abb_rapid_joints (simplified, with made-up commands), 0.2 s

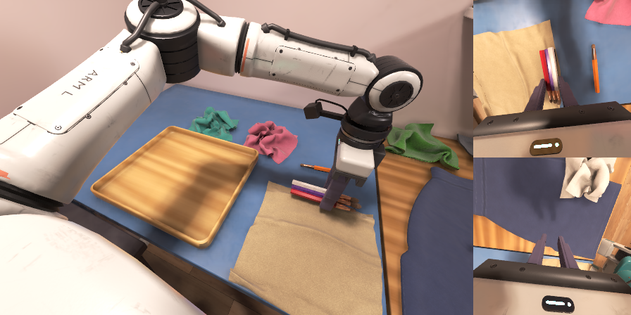R joints 109 45 -94 94 104 -98 -47, 476 -229 111, 0 0 -100, -99 -12 0, 30. L joints 109 10 -107 82 110 -80 -15, 479 12 33, 1 0 -100, 99 14 1, 33. Torso joints 202. Base. Head 32 42. Camera 141 44 398, 63 39 -67, 53 -85 0
T_ROB_R: MoveAbsJ [109.2,44.5,-94.2,94.2,104.5,-98.3,-46.8], v10, fine, tool0;
T_ROB_R: g_MoveTo 29.9;
T_ROB_L: MoveAbsJ [108.6,10.2,-107.2,81.9,110.1,-79.5,-15.1], v10, fine, tool0;
T_ROB_L: g_MoveTo 33.1;
Set_torso [201.7];
Set_base [0.0,0.0,0.0];
Set_head [32.0,42.0];

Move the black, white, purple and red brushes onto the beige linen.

T_ROB_L: MoveAbsJ [110.1,10.9,-107.9,86.6,111.3,-78.3,-12.3], v150, fine, tool0;
T_ROB_L: g_MoveTo 30.7;
Set_head [32.1,42.0];
